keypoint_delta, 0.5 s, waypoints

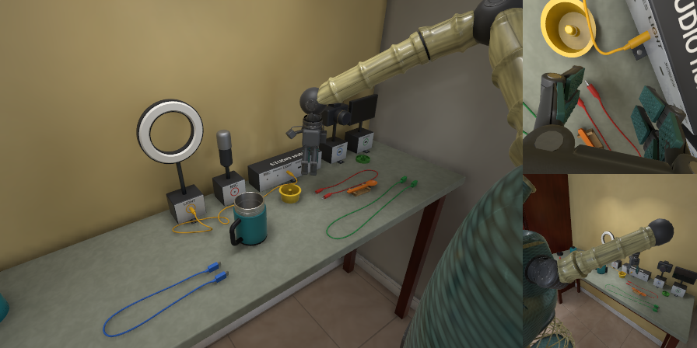R 151 528 946, -1 100 1, 22 -1 98, 75. Base. Camera 624, -2 51 86, 100 4 0

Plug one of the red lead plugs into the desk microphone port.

R543513488559501505441500493 B501500500
